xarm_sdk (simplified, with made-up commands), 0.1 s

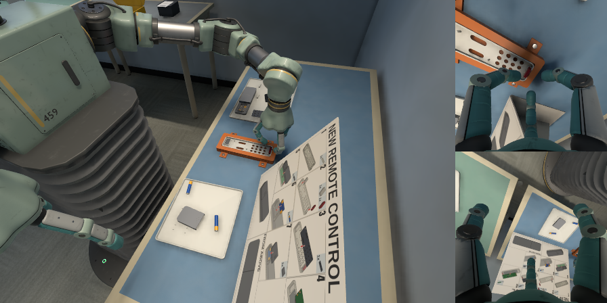R 374 -254 293, 0 0 -100, 0 100 0, 142, tips 0 -82 147, 71 41 147, -71 41 147. L 554 260 52, 0 0 -100, 46 89 0, 39, tips 0 28 140, 24 -14 141, -24 -14 141. Base. Camera 647 -253 598, -30 59 -75, 92 39 -6
right.set_servo_cartesian([373.8, -254.2, 293.0, 179.9, -0.1, -180.0])
right.set_gripper_position(850)
right.move_thumb(0.0, -81.8, 146.7)
right.move_index(70.7, 40.8, 146.7)
right.move_middle(-70.7, 40.8, 146.7)
left.set_servo_cartesian([553.8, 260.2, 52.4, 180.0, -0.1, 152.4])
left.set_gripper_position(231)
left.move_thumb(0.0, 27.5, 140.5)
left.move_index(23.5, -13.6, 140.5)
left.move_middle(-23.6, -13.7, 140.6)
base.move(0.0, 0.0, 0.0)

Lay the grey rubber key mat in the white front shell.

right.set_servo_cartesian([374.0, -254.3, 292.9, 179.9, -0.1, -180.0])
left.set_servo_cartesian([554.0, 260.1, 52.4, 180.0, -0.1, 152.5])
left.set_gripper_position(797)
left.move_thumb(0.0, 76.5, 148.5)
left.move_index(69.6, -39.6, 147.5)
left.move_middle(-69.6, -39.7, 147.6)
base.move(0.1, -0.2, 0.0)
